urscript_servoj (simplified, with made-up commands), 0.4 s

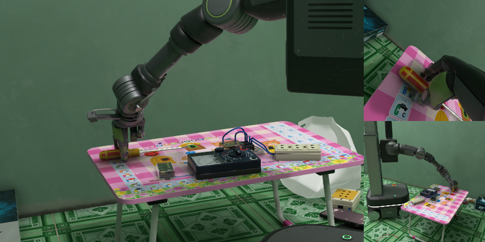R joints 87 11 21 43 89 40 -75, 648 -265 314, 7 -9 -99, 64 -76 11, 41, tips 16 22 113, 26 78 114, 6 79 114, -12 46 64, -26 44 59. Torso joints 341. Camera -175 918 766, 47 -85 -26, -88 -47 -5
servoj([1.5166, 0.1960, 0.3638, 0.7434, 1.5465, 0.7053, -1.3003])
rq_move(131)
set_thumb([0.016, 0.022, 0.113])
set_index([0.026, 0.078, 0.114])
set_middle([0.006, 0.079, 0.114])
set_ring([-0.012, 0.046, 0.064])
set_little([-0.026, 0.044, 0.059])
set_torso([0.341])

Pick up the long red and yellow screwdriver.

servoj([1.5156, 0.1942, 0.3657, 0.7387, 1.5488, 0.7077, -1.3044])
rq_move(156)
set_thumb([0.016, 0.027, 0.113])
set_index([0.026, 0.075, 0.114])
set_middle([0.006, 0.074, 0.114])
set_little([-0.026, 0.044, 0.058])
